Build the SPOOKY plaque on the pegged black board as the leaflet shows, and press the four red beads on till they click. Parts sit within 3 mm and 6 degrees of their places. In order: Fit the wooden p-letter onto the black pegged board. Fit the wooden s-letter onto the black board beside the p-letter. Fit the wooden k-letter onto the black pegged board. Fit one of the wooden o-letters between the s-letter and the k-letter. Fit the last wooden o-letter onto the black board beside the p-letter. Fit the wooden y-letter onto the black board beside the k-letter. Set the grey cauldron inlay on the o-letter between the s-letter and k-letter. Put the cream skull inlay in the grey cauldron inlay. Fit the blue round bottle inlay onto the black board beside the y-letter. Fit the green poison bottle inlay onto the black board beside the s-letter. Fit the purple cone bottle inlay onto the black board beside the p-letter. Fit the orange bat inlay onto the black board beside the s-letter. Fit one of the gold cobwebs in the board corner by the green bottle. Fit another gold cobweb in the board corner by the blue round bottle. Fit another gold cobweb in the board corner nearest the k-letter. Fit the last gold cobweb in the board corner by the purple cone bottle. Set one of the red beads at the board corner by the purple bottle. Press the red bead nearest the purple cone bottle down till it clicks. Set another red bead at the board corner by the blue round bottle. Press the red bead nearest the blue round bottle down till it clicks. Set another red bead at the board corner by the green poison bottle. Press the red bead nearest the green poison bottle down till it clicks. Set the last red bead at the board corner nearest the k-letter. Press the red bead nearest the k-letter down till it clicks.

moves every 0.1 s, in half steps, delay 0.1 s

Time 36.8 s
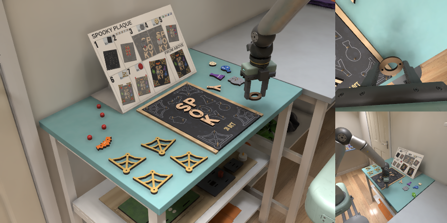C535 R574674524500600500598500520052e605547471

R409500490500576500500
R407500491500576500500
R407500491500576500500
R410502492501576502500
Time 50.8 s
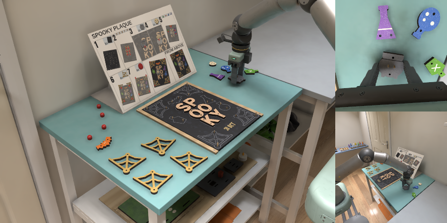C535 R569682572500600500554500584054e604577502

R457462442
R438476418500498500500
R428488404499496498500
R428496400499496498500
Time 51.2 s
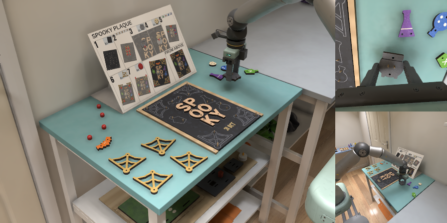C535 R560674559500600500553500585054e601568494

R426500401500496500500
R426500399
R426500399500496500500
R426500399
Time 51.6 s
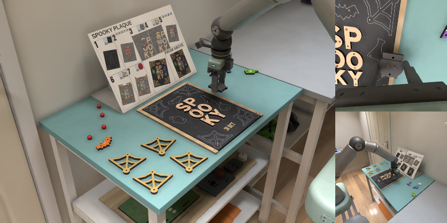C535 R544674537500600501550499586054e593562483

R430504404498496501500
R435512412498496501500
R451520434
R469526457500498500500
